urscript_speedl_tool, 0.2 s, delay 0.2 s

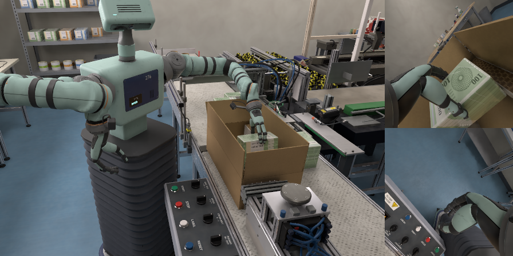R -200 445 646, 61 76 21, -72 65 -24, 24, tips 12 21 104, 18 58 105, 3 58 105. L 264 560 1004, 9 98 -20, -20 21 96, 77, tips 12 8 104, 18 -82 105, 4 -82 105. Base. Camera 780, 0 46 89, 100 0 0

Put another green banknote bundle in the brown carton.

speedl(in_tool([0.000, 0.000, 0.000, 0.00, 0.00, 0.00]), a=5) # right
rq_move(178) # right
set_thumb([0.000, 0.000, 0.000]) # right
set_index([0.000, 0.000, 0.000]) # right
set_middle([0.000, 0.000, 0.000]) # right
speedl(in_tool([0.006, 0.017, 0.102, 0.06, 0.06, -0.06]), a=5) # left
rq_move(56) # left
set_thumb([0.000, 0.000, 0.000]) # left
set_index([0.000, 0.000, 0.000]) # left
set_middle([0.000, 0.000, 0.000]) # left
set_base([0.000, 0.000, 0.00])
